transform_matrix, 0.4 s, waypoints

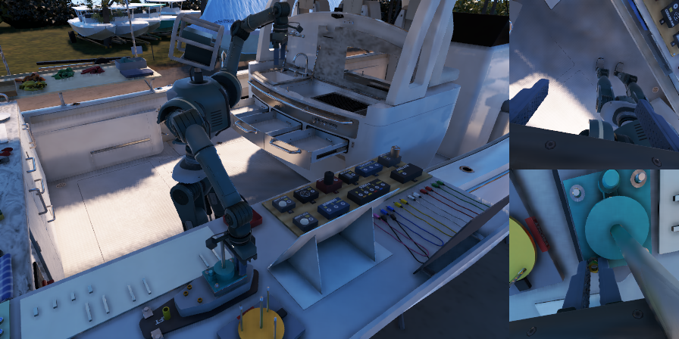R 426 -593 97, 0 0 -100, -79 61 0, 12. L 312 276 536, 0 0 -100, 0 -100 0, 110. Base. Camera 689 -1257 865, -27 82 -51, 95 31 0
right matrix: -0.611 -0.792 0.002 0.426 -0.792 0.611 0.004 -0.593 -0.004 0.001 -1.000 0.097; gripper: 0.012
left matrix: 1.000 0.000 0.000 0.312 0.000 -1.000 -0.001 0.276 0.000 0.001 -1.000 0.536; gripper: 0.110
base: 0.000 0.000 0.000

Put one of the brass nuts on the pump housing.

right matrix: -0.611 -0.792 0.002 0.426 -0.792 0.611 0.004 -0.593 -0.004 0.001 -1.000 0.093; gripper: 0.007
left matrix: 1.000 0.000 0.000 0.312 0.000 -1.000 0.000 0.276 0.000 0.000 -1.000 0.536
